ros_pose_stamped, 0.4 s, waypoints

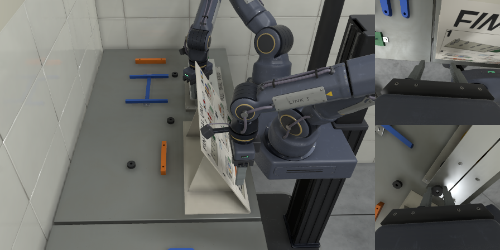R 331 -171 932, 0 0 -100, -74 -67 0, 26. L 252 327 1043, 0 0 -100, 0 -100 0, 65. Base. Camera 405 976 1759, -2 -76 -65, -100 3 0
right_pose: {position: {x: 0.3308, y: -0.1710, z: 0.9325}, orientation: {x: -0.914, y: 0.405, z: 0.000, w: 0.000}}
right_gripper: {position: 0.0260}
left_pose: {position: {x: 0.2521, y: 0.3272, z: 1.0431}, orientation: {x: 1.000, y: 0.000, z: -0.002, w: 0.001}}
left_gripper: {position: 0.0645}
base: {forward: 0.0000, left: 0.0000, turn_left: 0.000}

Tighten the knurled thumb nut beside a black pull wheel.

right_pose: {position: {x: 0.3307, y: -0.1716, z: 0.9334}, orientation: {x: -0.911, y: 0.412, z: -0.001, w: -0.002}}
right_gripper: {position: 0.0369}
left_pose: {position: {x: 0.2520, y: 0.3266, z: 1.0435}, orientation: {x: 1.000, y: 0.000, z: -0.001, w: 0.001}}
base: {forward: -0.0001, left: -0.0001, turn_left: 0.000}
